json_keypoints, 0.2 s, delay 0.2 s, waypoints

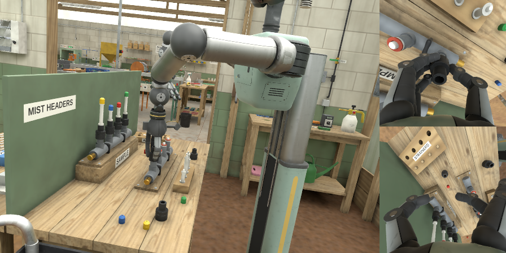R 436 -401 283, 1 0 -100, -78 62 0, 47, tips 0 -33 129, 23 103 129, 0 31 130, -23 103 129. L 465 58 117, -1 -1 -100, -16 99 0, 31, tips 0 20 143, 23 -14 144, 0 -29 147, -23 -11 143. Base. Camera 512 1092 483, -16 -96 -22, -98 14 12
{"right": {"points": [435.4, -401.3, 403.1, 462.2, -421.9, 283.2, 409.8, -380.1, 283.0], "thumb": [0.0, -33.5, 128.9], "index": [23.0, 102.8, 129.0], "middle": [0.0, 31.2, 130.5], "ring": [-23.0, 102.7, 128.9]}, "left": {"points": [465.6, 58.4, 237.3, 460.7, 82.8, 117.2, 468.8, 32.5, 117.4], "thumb": [0.0, 19.6, 142.5], "index": [23.0, -14.4, 143.7], "middle": [0.0, -29.0, 146.8], "ring": [-23.0, -11.1, 142.9]}, "base": [0.0, 0.0, 0.000]}

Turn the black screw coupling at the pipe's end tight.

{"right": {"points": [435.4, -402.3, 402.6, 462.2, -422.8, 282.7, 409.8, -381.2, 282.5], "thumb": [0.0, -33.4, 128.9], "index": [23.0, 102.8, 128.9], "middle": [0.0, 31.3, 130.4], "ring": [-23.0, 103.5, 128.3]}, "left": {"points": [469.0, 56.4, 237.5, 479.3, 70.8, 117.4, 456.2, 41.9, 117.6], "thumb": [0.0, -3.3, 132.6], "index": [23.0, -6.9, 141.9], "middle": [0.0, -0.8, 137.8], "ring": [-23.0, -10.2, 142.9]}, "base": [0.3, 0.1, 0.000]}
